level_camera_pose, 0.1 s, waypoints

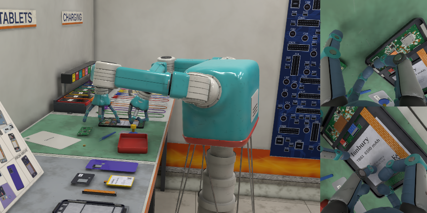R -107 483 1572, -37 93 1, 93 37 -4, 6, tips 0 0 123, 19 0 91, 0 19 91, -19 0 91. L -243 478 1553, 0 100 0, -1 0 100, 7, tips 0 10 112, 75 0 122, 0 -10 112, -76 0 121. Base. Camera 1303, 1 25 97, 100 -4 0
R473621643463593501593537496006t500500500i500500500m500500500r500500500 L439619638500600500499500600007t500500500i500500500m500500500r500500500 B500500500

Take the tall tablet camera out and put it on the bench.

R474624644465594502593535496008t500498502i500500501m500501500r500500501 L427619631500600500473500596000t500496497i502500499m500507496r499500500
